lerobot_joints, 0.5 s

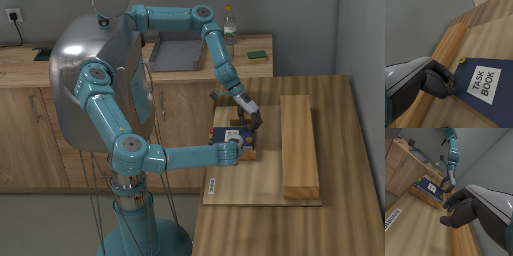R joints 64 60 -77 85 135 -52 -81, 474 -233 1002, 7 34 -94, 19 92 35, 21, tips 15 29 125, 24 64 126, 6 65 125. L joints 83 25 -109 93 45 -43 60, 505 39 933, -1 0 -100, -85 53 1, 12, tips 18 -33 124, 24 -59 125, 6 -63 125. Torso joints 401. Base. Camera 599 -1634 2138, -15 80 -58, 99 11 -10
{"right_j1.pos": 64.1, "right_j2.pos": 59.7, "right_j3.pos": -76.5, "right_j4.pos": 84.8, "right_j5.pos": 135.1, "right_j6.pos": -52.0, "right_j7.pos": -81.2, "right_grip.pos": 22, "right_thumb_x.pos": 14.9, "right_thumb_y.pos": 28.9, "right_thumb_z.pos": 124.5, "right_index_x.pos": 24.2, "right_index_y.pos": 64.4, "right_index_z.pos": 125.7, "right_middle_x.pos": 6.2, "right_middle_y.pos": 65.1, "right_middle_z.pos": 125.3, "left_j1.pos": 83.1, "left_j2.pos": 24.5, "left_j3.pos": -108.7, "left_j4.pos": 92.9, "left_j5.pos": 44.5, "left_j6.pos": -43.4, "left_j7.pos": 60.0, "left_grip.pos": 13, "left_thumb_x.pos": 17.8, "left_thumb_y.pos": -33.4, "left_thumb_z.pos": 124.1, "left_index_x.pos": 23.6, "left_index_y.pos": -58.7, "left_index_z.pos": 124.5, "left_middle_x.pos": 6.0, "left_middle_y.pos": -62.6, "left_middle_z.pos": 124.7, "t1.pos": 400.9, "forward.pos": 0.0, "left.pos": 0.0, "turn_left.pos": 0.0}

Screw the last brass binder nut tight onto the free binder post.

{"right_j1.pos": 64.2, "right_j2.pos": 59.7, "right_j3.pos": -76.5, "right_j4.pos": 84.7, "right_j5.pos": 135.1, "right_j6.pos": -52.1, "right_j7.pos": -81.2, "right_grip.pos": 22, "right_thumb_x.pos": 14.3, "right_thumb_y.pos": 28.6, "right_thumb_z.pos": 124.7, "right_index_x.pos": 24.2, "right_index_y.pos": 64.3, "right_index_z.pos": 125.7, "right_middle_x.pos": 6.2, "right_middle_y.pos": 65.1, "right_middle_z.pos": 125.3, "left_j1.pos": 77.7, "left_j2.pos": 18.9, "left_j3.pos": -102.3, "left_j4.pos": 93.0, "left_j5.pos": 34.6, "left_j6.pos": -69.2, "left_j7.pos": 89.7, "left_grip.pos": 19, "left_thumb_x.pos": 17.8, "left_thumb_y.pos": -29.6, "left_thumb_z.pos": 124.7, "left_index_x.pos": 24.0, "left_index_y.pos": -61.5, "left_index_z.pos": 124.9, "left_middle_x.pos": 6.0, "left_middle_y.pos": -66.2, "left_middle_z.pos": 124.9, "t1.pos": 400.1, "forward.pos": 0.0, "left.pos": 0.1, "turn_left.pos": 0.0}
